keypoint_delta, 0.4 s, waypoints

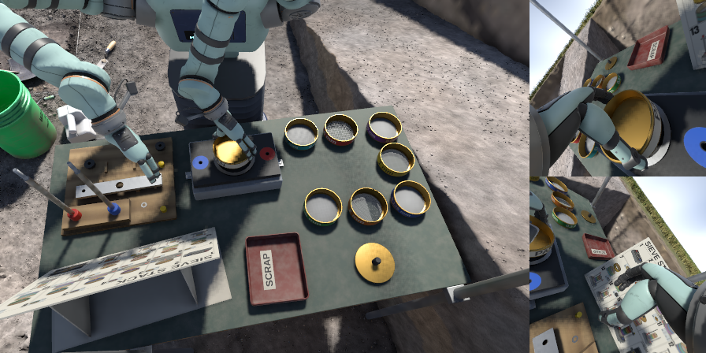R -235 645 355, 0 100 0, 65 -1 -76, 50, tips 13 8 104, 17 71 105, 4 71 105. L -51 743 470, 1 100 0, -87 1 49, 81, tips 13 19 99, 18 -95 101, 4 -93 103. Base. Camera 1587, 4 89 46, 100 -4 0

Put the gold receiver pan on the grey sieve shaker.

R500501500503501496497501503t500500500i500500500m500500500 L500500500499499499499499499t499490503i499511504m501509501 B500500500
